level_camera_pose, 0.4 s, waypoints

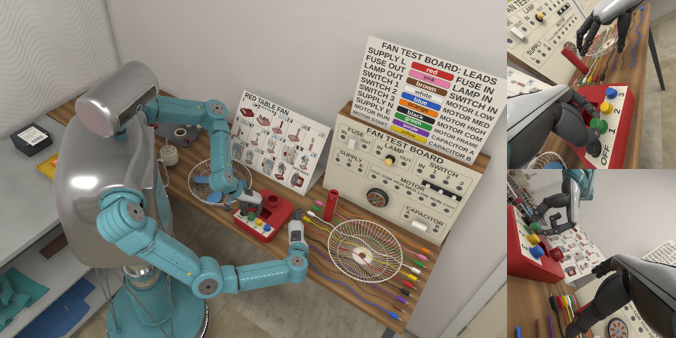R 191 1189 880, 30 70 64, -11 -65 76, 96, tips 15 -12 123, 21 106 124, 4 106 125. L 20 1219 968, 0 100 0, -97 0 -25, 4, tips 9 -33 123, 23 -59 125, 7 -45 63. Base. Camera 1281, 2 71 70, 100 -2 0
R548797470530570564489435576096t500500500i500500500m500500500 L505805492500600500403500475004t500500500i500500500m500500500 B500500500

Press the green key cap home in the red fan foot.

L505809492500600500403500475000t513477491i497523489
